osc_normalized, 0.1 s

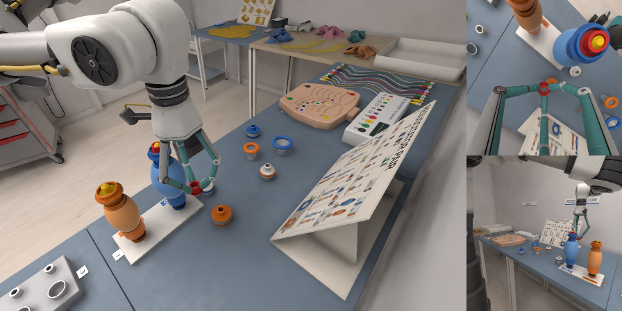R 553 -329 182, 0 0 -100, -15 99 0, 19, tips 0 -16 199, 13 7 199, -14 8 199. Base. Camera 844 -484 540, -54 52 -67, 73 68 -6

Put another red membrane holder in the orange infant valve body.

[-0.077, -0.108, 0.072, 0.000, 0.000, 0.000, 0.96, 0.000, 0.000, 0.000, 0.000, 0.000, 0.000, 0.000, 0.000, 0.000, 0.000, 0.000, 0.000]
